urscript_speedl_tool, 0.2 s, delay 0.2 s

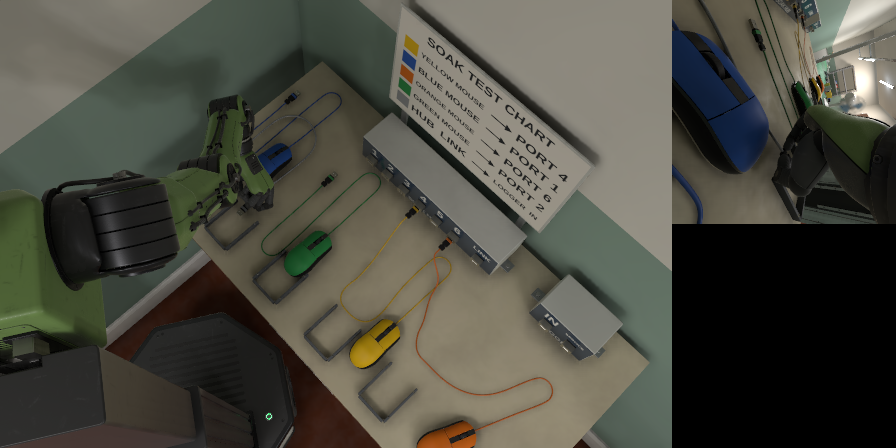R -210 1367 548, -33 83 -44, 80 0 -60, 3, tips 18 34 106, 18 59 107, 6 45 62, -10 43 55. Base. Camera 1376, -1 94 35, 100 1 0

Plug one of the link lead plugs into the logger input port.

speedl(in_tool([-0.009, 0.015, -0.019, -0.02, 0.02, 0.01]), a=5)
rq_move(255)
set_thumb([0.000, 0.000, 0.000])
set_index([0.000, 0.000, 0.000])
set_middle([0.000, 0.000, 0.000])
set_ring([0.000, 0.000, 0.000])
set_base([0.000, 0.000, 0.00])
